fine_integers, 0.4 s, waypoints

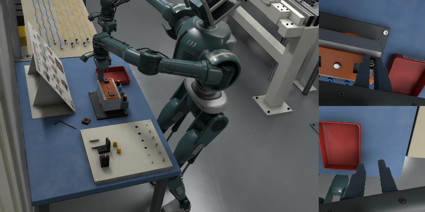R 392 -341 164, 1 0 -100, 29 -96 0, 24. L 475 -101 106, -1 0 -100, 0 -100 0, 9. Base. Camera 821 1250 1155, -34 -68 -65, -93 34 13
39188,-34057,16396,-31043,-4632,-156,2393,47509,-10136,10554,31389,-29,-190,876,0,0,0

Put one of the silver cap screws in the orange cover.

39219,-34068,16354,-31041,-4634,-153,2393,47508,-10134,10353,31369,-23,-184,1872,-6,-6,-1
